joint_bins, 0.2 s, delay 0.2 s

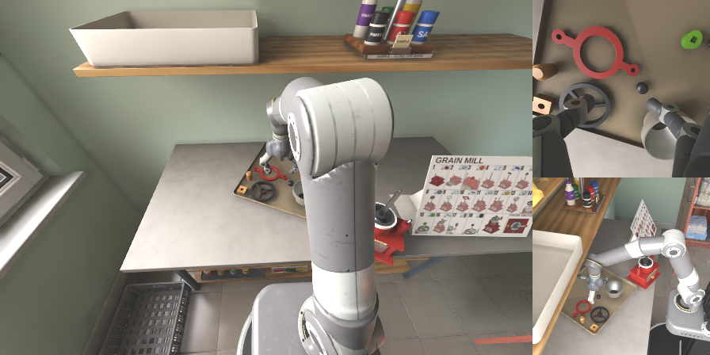R joints -26 21 -21 102 -13 66 79, 592 69 928, 5 -5 -100, -5 -100 4, 76, tips 0 -51 176, 30 125 157, 0 48 178, -30 125 157. Torso joints 635. Base. Camera 19 154 1504, 68 -3 -73, -4 -100 0

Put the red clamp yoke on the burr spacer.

130 139 133 115 132 127 120 128 128 128 128 128 128 128 128 128 128 128 128 128 128 128 128 128
